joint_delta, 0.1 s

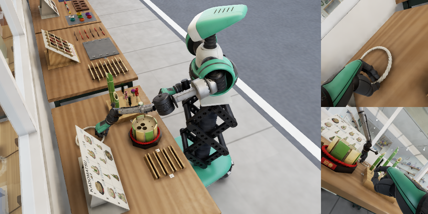R joints -39 24 -29 131 114 21 -113, 304 -58 73, 56 18 -81, 77 24 59, 0, tips 33 78 95, 29 110 121, 6 40 64, -10 37 59, -22 38 54. L joints 77 17 -109 45 59 -36 61, 675 153 17, 0 -1 -100, -100 -10 0, 7, tips 15 -35 124, 24 -57 126, 6 -57 125, -10 -40 61, -21 -39 55. Torso joints 298. Base. Camera 387 1255 1241, -5 -74 -67, -100 7 0

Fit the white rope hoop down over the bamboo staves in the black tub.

Rt500500500i500501499m500500500r501500500l501500500 L500500500499500500499493t501489497i499506498m500504498r500500498l500500498 B500500500
